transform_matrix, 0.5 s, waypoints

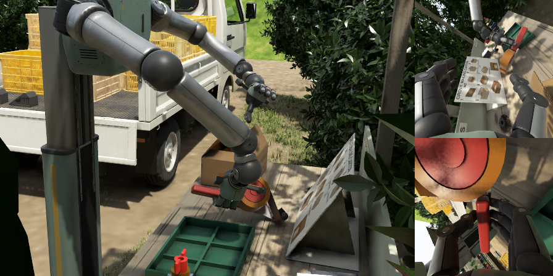R 479 -108 98, -43 65 -63, 11 -65 -75, 16, tips 0 -18 145, 23 16 147, 0 16 146, -23 15 146. L 513 219 310, 25 -95 -19, -54 2 -84, 99, tips 0 59 145, 23 -58 146, 0 -58 147, -23 -58 146. Base. Camera 811 -1451 683, -27 92 -28, 96 29 3
right matrix: 0.897 0.111 -0.429 0.479 0.390 -0.655 0.647 -0.108 -0.209 -0.748 -0.630 0.098; gripper: 0.016; thumb: 0.000 -0.018 0.145; index: 0.023 0.016 0.147; middle: 0.000 0.016 0.146; ring: -0.023 0.015 0.146
left matrix: -0.805 -0.536 0.253 0.513 -0.314 0.024 -0.949 0.219 0.503 -0.844 -0.188 0.310; gripper: 0.099; thumb: 0.000 0.059 0.145; index: 0.023 -0.058 0.146; middle: 0.000 -0.058 0.147; ring: -0.023 -0.058 0.146
base: 0.000 0.000 0.000

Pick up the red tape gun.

right matrix: 0.866 -0.006 -0.501 0.491 0.437 -0.479 0.761 -0.126 -0.244 -0.878 -0.413 0.170; gripper: 0.002; thumb: 0.000 0.006 0.133; index: 0.023 0.001 0.140; middle: 0.000 0.004 0.141; ring: -0.023 0.002 0.142
left matrix: -0.806 -0.536 0.253 0.513 -0.313 0.023 -0.949 0.219 0.503 -0.844 -0.186 0.311; gripper: 0.100; index: 0.023 -0.057 0.147; middle: 0.000 -0.057 0.147; ring: -0.023 -0.058 0.147
